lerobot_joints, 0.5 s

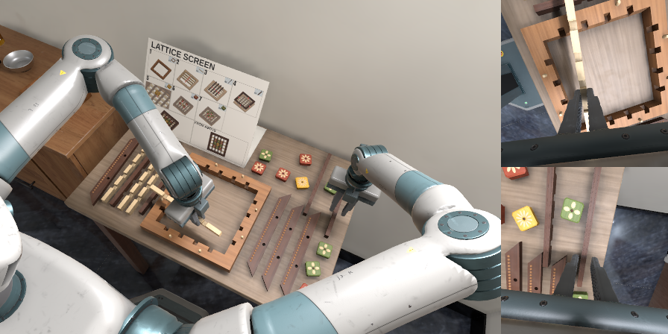R joints -64 134 35 94 -71 54 -146, 617 -410 59, 0 0 -100, -1 -100 0, 25. L joints 94 6 -104 124 -100 78 20, 401 -55 79, 9 -1 -100, 98 -17 9, 11. Torso joints 705. Base. Camera 98 -303 940, 51 18 -84, 41 -91 5
{"right_j1.pos": -64.5, "right_j2.pos": 134.0, "right_j3.pos": 34.6, "right_j4.pos": 93.8, "right_j5.pos": -71.2, "right_j6.pos": 54.0, "right_j7.pos": -146.4, "right_grip.pos": 19, "left_j1.pos": 94.0, "left_j2.pos": 5.7, "left_j3.pos": -104.4, "left_j4.pos": 124.2, "left_j5.pos": -100.0, "left_j6.pos": 78.4, "left_j7.pos": 20.0, "left_grip.pos": 9, "t1.pos": 704.7, "forward.pos": 0.0, "left.pos": 0.0, "turn_left.pos": 0.0}

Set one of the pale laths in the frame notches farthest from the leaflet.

{"right_j1.pos": -64.5, "right_j2.pos": 133.8, "right_j3.pos": 34.9, "right_j4.pos": 93.9, "right_j5.pos": -71.4, "right_j6.pos": 54.4, "right_j7.pos": -146.3, "right_grip.pos": 19, "left_j1.pos": 90.6, "left_j2.pos": -0.1, "left_j3.pos": -105.3, "left_j4.pos": 118.6, "left_j5.pos": -102.5, "left_j6.pos": 79.1, "left_j7.pos": 29.6, "left_grip.pos": 0, "t1.pos": 703.0, "forward.pos": 0.0, "left.pos": 0.0, "turn_left.pos": 0.0}
